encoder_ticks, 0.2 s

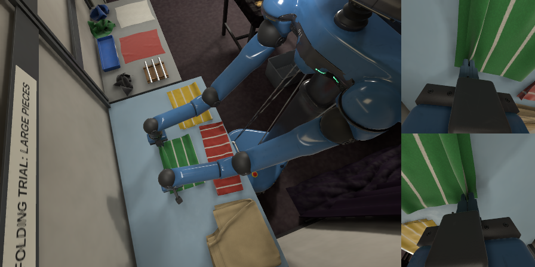R joints -8 41 54 0 -94 -80, 669 -132 825, 3 0 -100, 100 -3 3, 6. L joints -9 41 56 -1 -95 -83, 664 126 825, 3 1 -100, -100 3 -3, 2. Torso joints 637. Base. Camera 550 319 1826, -10 -39 -91, -94 34 -4
1955,2520,2665,2045,979,1135,6,1946,2511,2683,2041,970,1108,2,637,0,0,2048

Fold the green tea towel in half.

1955,2522,2681,2045,960,1135,1,1946,2513,2699,2041,951,1108,2,626,0,0,2048
